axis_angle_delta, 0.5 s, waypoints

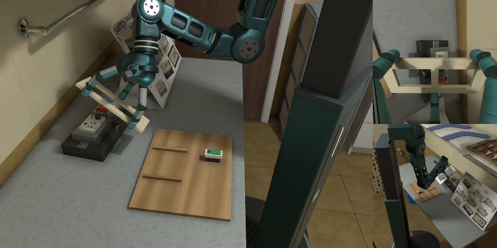R 301 344 146, 38 44 -82, 93 -13 36, 127, tips 0 -78 152, 67 39 152, -53 30 154. Base. Camera -264 747 572, 51 -63 -59, -77 -64 2

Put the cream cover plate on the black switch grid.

position: 4.2 0.2 -1.6; rotation: -0.02 0.50 -0.86 39.8; gripper: 11.2; thumb: 0.0 0.1 0.1; index: -0.3 -0.2 0.1; middle: 2.3 -1.3 -0.1
